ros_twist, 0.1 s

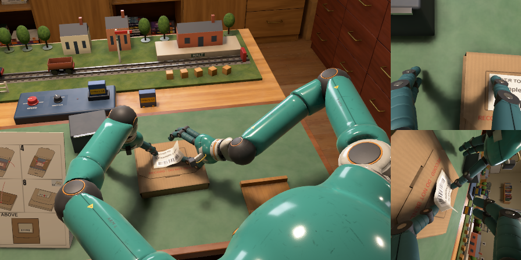R 573 -125 83, 87 21 -45, 44 11 89, 63, tips 0 -41 145, 12 40 146, -12 40 146. L 677 -11 38, 33 -19 -92, -45 -89 2, 126, tips 0 76 145, 12 -74 147, -12 -74 147. Base. Camera -163 404 920, 60 -48 -65, -62 -78 0

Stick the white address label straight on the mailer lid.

right_twist: {linear: {x: 0.018, y: 0.014, z: 0.000}, angular: {x: 0.00, y: 0.00, z: 0.00}}
right_gripper: {position: 0.065}
right_thumb: {thumb_x: 0.000, thumb_y: 0.000, thumb_z: 0.000}
right_index: {index_x: 0.000, index_y: 0.000, index_z: 0.000}
right_middle: {middle_x: 0.000, middle_y: 0.000, middle_z: 0.000}
left_twist: {linear: {x: 0.000, y: 0.000, z: 0.000}, angular: {x: 0.00, y: 0.00, z: 0.00}}
left_gripper: {position: 0.118}
left_thumb: {thumb_x: 0.000, thumb_y: 0.000, thumb_z: 0.000}
left_index: {index_x: 0.000, index_y: 0.000, index_z: 0.000}
left_middle: {middle_x: 0.000, middle_y: 0.000, middle_z: 0.000}
cmd_vel: {linear: {x: 0.000, y: 0.000}, angular: {z: 0.00}}
